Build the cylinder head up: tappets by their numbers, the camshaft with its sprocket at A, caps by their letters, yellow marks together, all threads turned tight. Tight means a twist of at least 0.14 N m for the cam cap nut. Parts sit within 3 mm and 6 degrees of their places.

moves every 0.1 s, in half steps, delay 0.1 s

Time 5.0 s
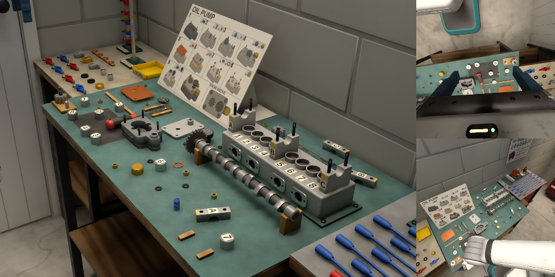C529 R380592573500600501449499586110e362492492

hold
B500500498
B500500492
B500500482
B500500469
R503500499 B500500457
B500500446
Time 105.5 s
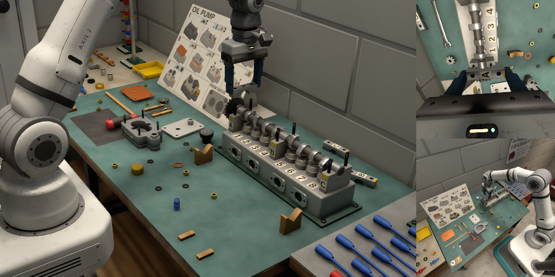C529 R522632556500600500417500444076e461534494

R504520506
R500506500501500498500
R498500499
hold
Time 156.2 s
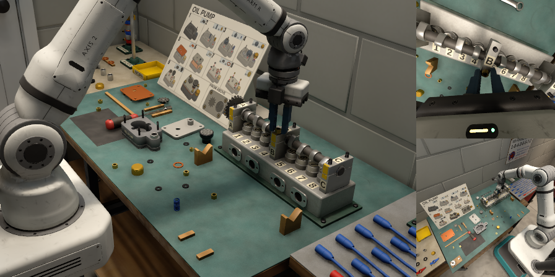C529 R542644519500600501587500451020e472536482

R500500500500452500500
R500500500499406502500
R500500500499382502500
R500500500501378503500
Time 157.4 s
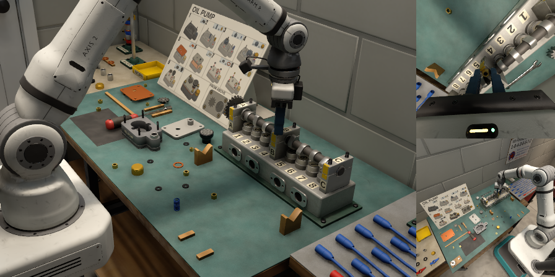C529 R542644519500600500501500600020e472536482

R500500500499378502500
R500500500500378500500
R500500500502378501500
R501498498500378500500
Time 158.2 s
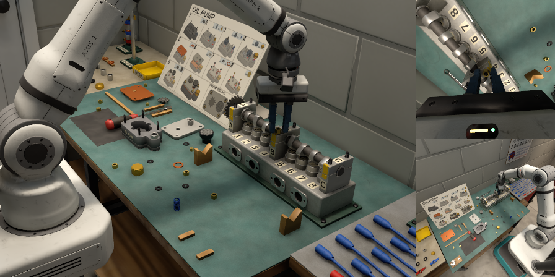C529 R542644519501600500401501484020e472536482

R500500500499378502500
R498500499499378502500
R499500502502378501500
R499498502502386501486
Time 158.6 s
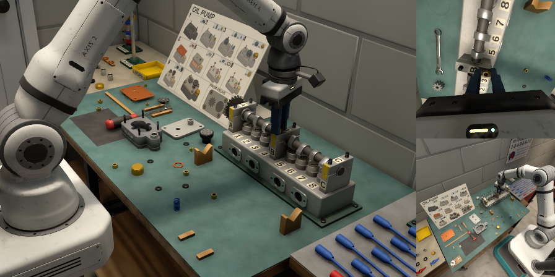C529 R542644519500600500449500414020e472536482

R500498500500426500500
R500500500500470500500
hold
hold
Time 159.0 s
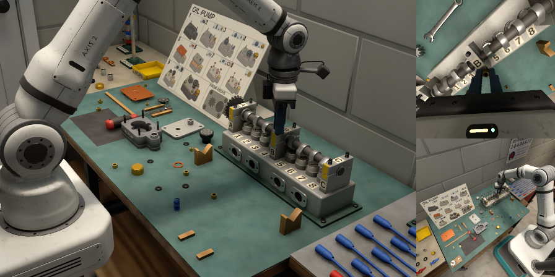C529 R542644519500600501502501400013e472536482

hold
R500500500500508500500
R500500500500546500500
R500500500500588500500
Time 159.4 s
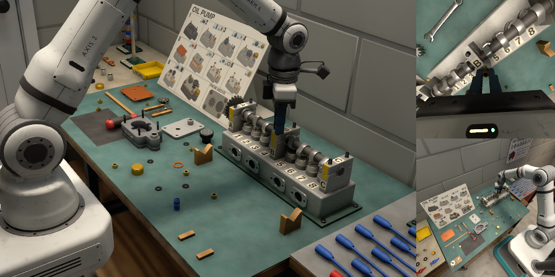C529 R542644519500600501500501400012e472536482

R500500500500610500500
R500500500500614500500
R499500502500616500500
R499500502500616500500
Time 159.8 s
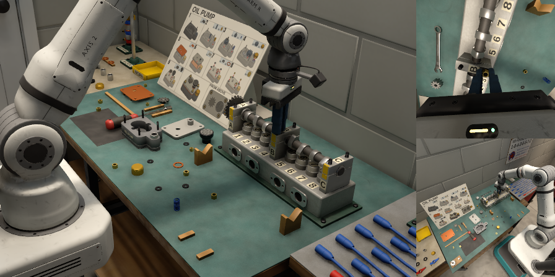C529 R542644519500600501435501424012e472536482

R499500502500616500500
R499500502500616500500
R501500503502616501500
R501500503502614501500
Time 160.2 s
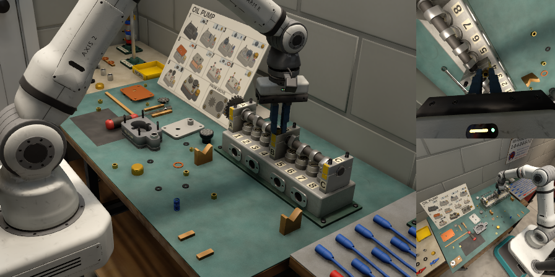C529 R542644519500600501400500496012e472536482

R501500503500614500500
R502500501500616500500
R502500501500616500500
R502500501500616500500
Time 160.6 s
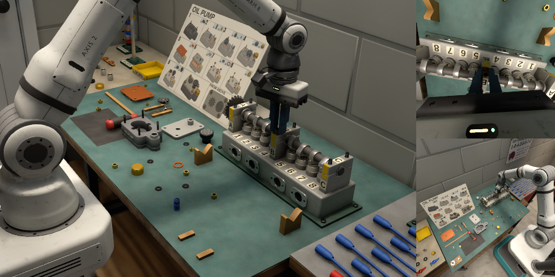C529 R542644519500600500429500571012e472536482

R502500501500616500500
R502500501500616500500
R502500501500616500500
R503500499500614500500
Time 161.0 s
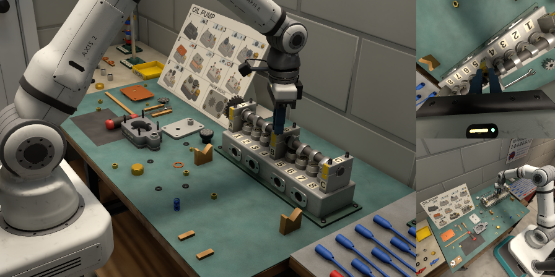C529 R542644519500600501504499600012e472536482

R503500499500614500500
R503500499500616500500
R503500499500616500500
R503500499500608500500
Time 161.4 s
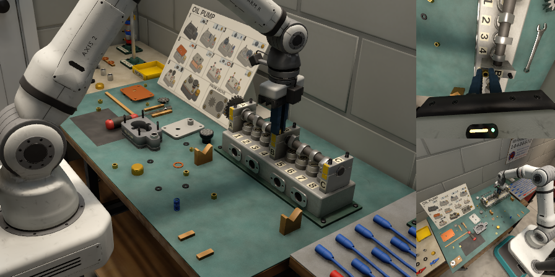C529 R542644519500600501576500565012e473536482

R501500498500572500500
hold
hold
hold
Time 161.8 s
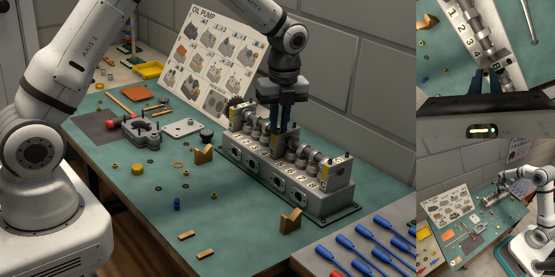C529 R542644519500600501598500519014e473536482

R500500500500502500510
R500500500500502500507
hold
hold
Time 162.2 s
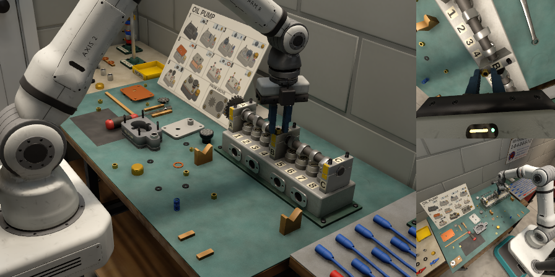C529 R542644519500600501598500518021e473536482

R500492500498498499500
R500476500
R487466495500482500500
R468466484502454501500
R452480475500428500503
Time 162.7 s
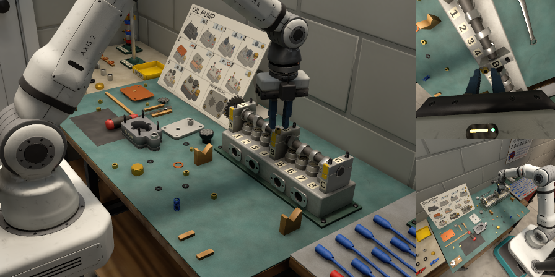C529 R541640519500600500597500523021e471534481

R445504472500416500500
R441524470500412500500
R441532470499410502500
R441530470499410502500
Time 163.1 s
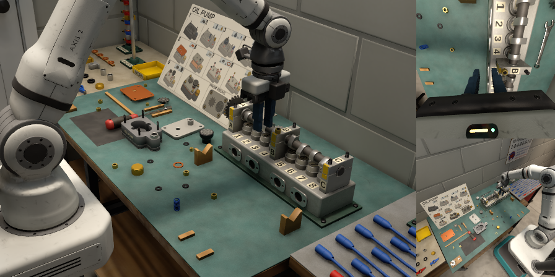C529 R531640513500600501570499571024e463529477

R441530470500410500500
R440530469500410500500
R440530469500410500500
R441538470499410502500
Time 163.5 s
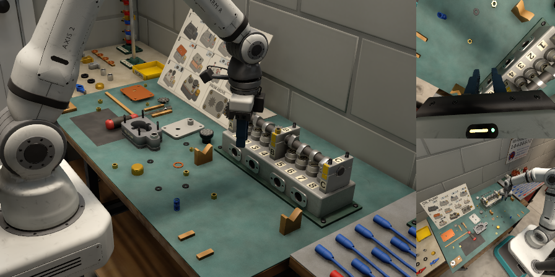C529 R520646508500600500521500598024e457525474

R445550472499412502500
R452564475500426500500
R464574482500446500500
R479570489500468500500
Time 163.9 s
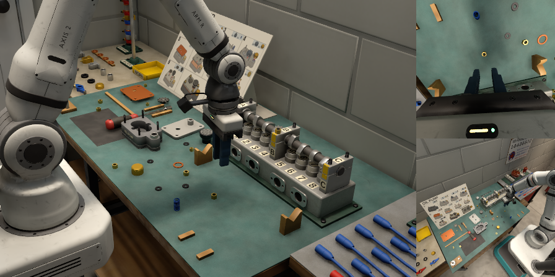C529 R507657501500600500454500589024e457525474

R491556495
R498532499
R500512500500500500500
R500502500
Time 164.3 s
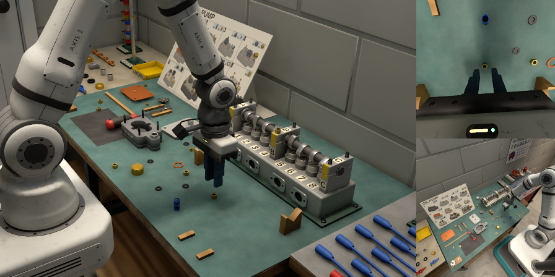C529 R504669500500600500442500582024e464529477

hold
hold
R500508500
R501520498
R502532496500502500500
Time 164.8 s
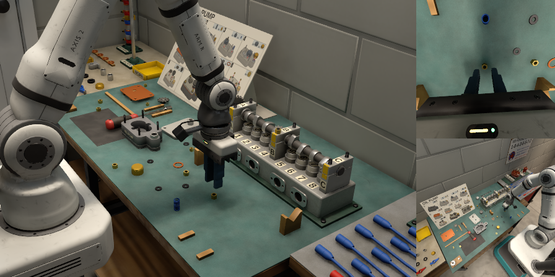C529 R504669500500600500442500582024e464530478

R502538496
R499532497
R500524500500500500483
hold
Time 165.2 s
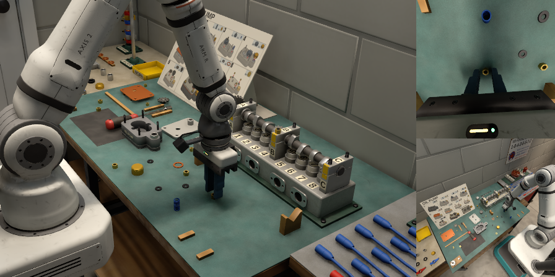C529 R505677499500600500443500582024e470533480

R500504500
hold
R498496499
R500482500
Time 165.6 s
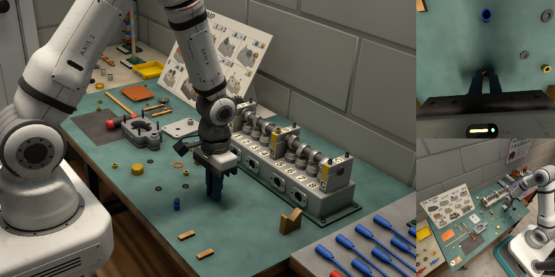C529 R505678499500600500443500582012e471534481

R502464501
R505438503500494500500
R512418506500486500500
R524406515500472500500
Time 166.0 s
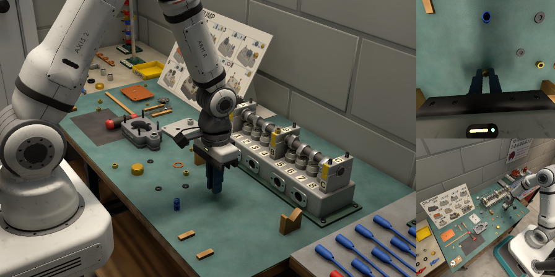C529 R505671499500600500442500581012e466531478

R538406522500456500500
R557416534499436502500
R569426540499420502500
R578442545500410500500
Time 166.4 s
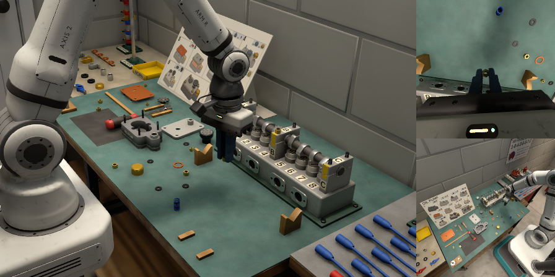C529 R512652504500600500420500560012e457525474

R580454546501408498500
R580462546500408500500
R580462546500406500500
R580462546503406499500
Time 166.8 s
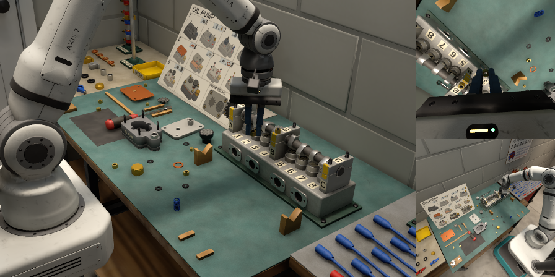C529 R529641513500600500400500499012e462528477

R580462546503408499500
R578466545500408500500
R572474544500414500500
R550496530501440498500
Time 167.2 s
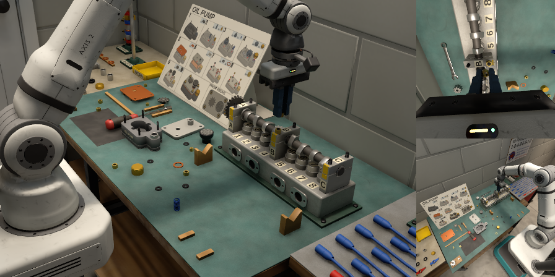C529 R543634522500600501417500444012e471535482

R524518515501468498500
R507518504
R502508501
hold
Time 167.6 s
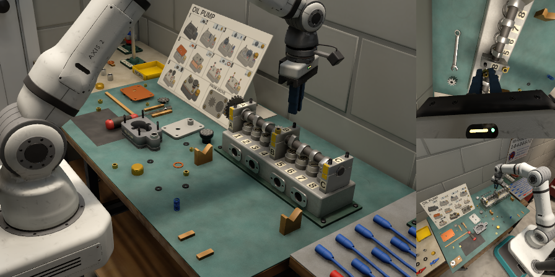C529 R552635527500600500444500417012e477540485

hold
hold
R501510498
R504522497
R504528497
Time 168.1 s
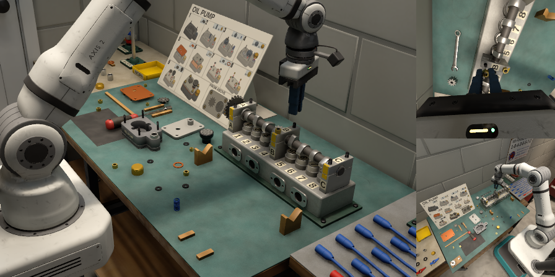C529 R552636527500600501443501418012e477540485

R503524499
R500520500
R498518499
R500516500
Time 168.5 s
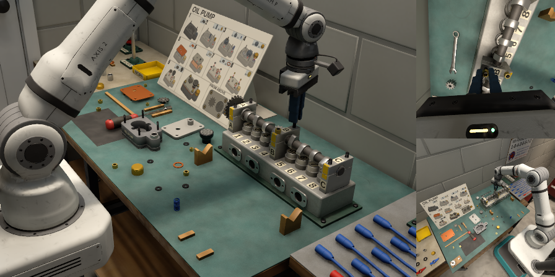C529 R552641527500600501443501418012e479542486

R500512500500506500500
R500506500500544500500
R500504500500588500500
R500504500500612500500
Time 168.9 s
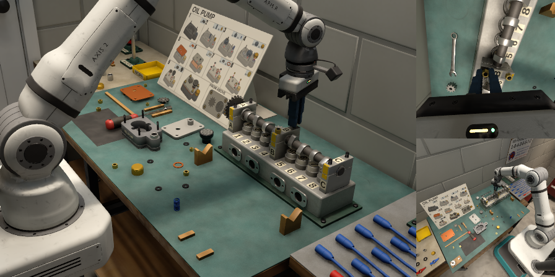C529 R552643527500600500434501425012e479543486

R500504500500616500500
R500504500500616500500
R500502500500616500500
R500502500500616500500
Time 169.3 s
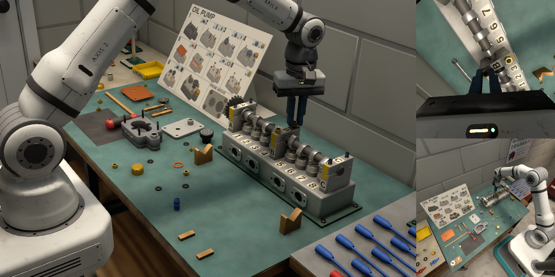C529 R552643527500600500400500495012e479543486

R500502500500616500500
R500502500500616500500
R500502500500616500500
R500502500500616500500
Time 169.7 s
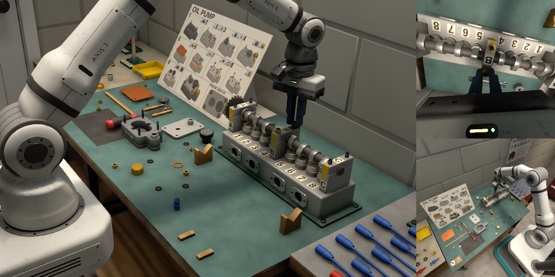C529 R552643527500600500428500569012e479543486

R500502500500618500500
R500502500500618500500
R500502500500616500500
R500502500500616500500
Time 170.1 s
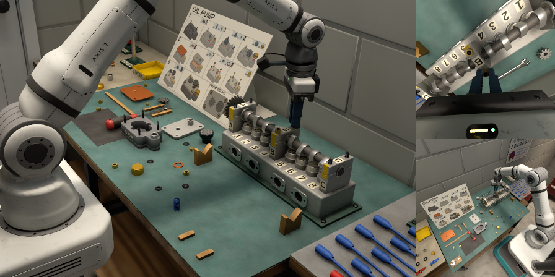C529 R552643527500600501503499600012e479543486

R500500500500616500500
R500500500500616500500
R500500500500616500500
R500500500500616500500
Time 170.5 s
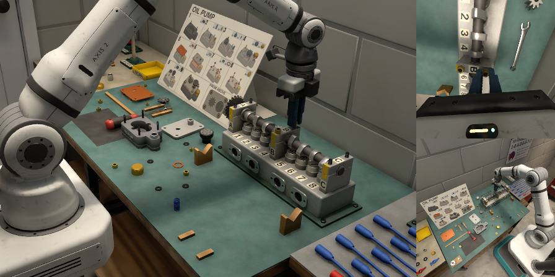C529 R552643527500600501575499566012e479543486

R500500500500616500500
R500500500500616500500
R500500500500614500500
R500500500500614500500
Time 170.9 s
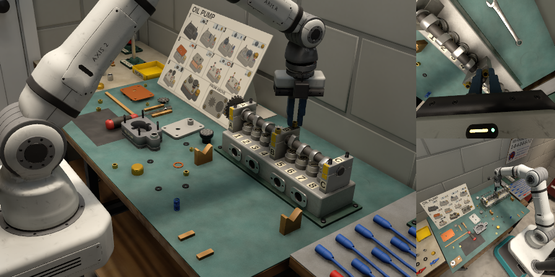C529 R552643527500600501599500489012e479543486

R500500500500608500500
R500500500500570500500
R500500500500528500500
hold
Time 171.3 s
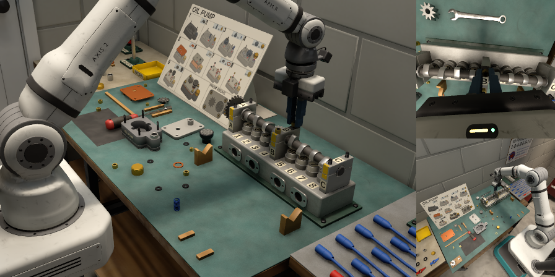C529 R552643527500600501569500428012e479543486

hold
R500500500500500500510
R500500500500500500508
hold
hold
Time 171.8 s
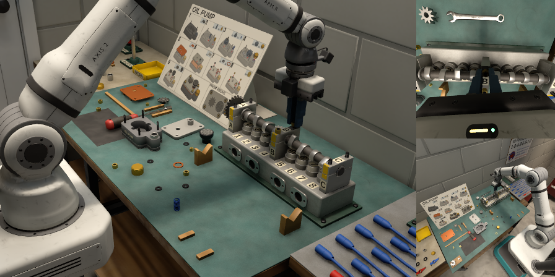C529 R552643527500600501568500426014e479543486

R500498500502492501500
R498498499502452501500
R498500499500408500500
R498500499500384500500
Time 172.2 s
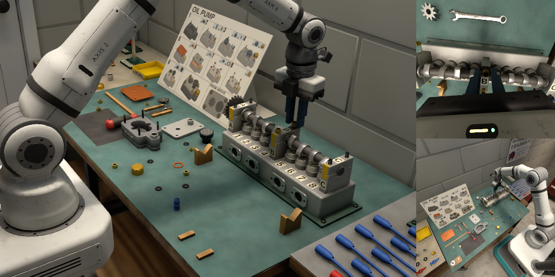C529 R552643527500600502577501436020e479543486

R500500500500378500500
R501500498500378500500
R500500500499378502500
R500500500499378502500
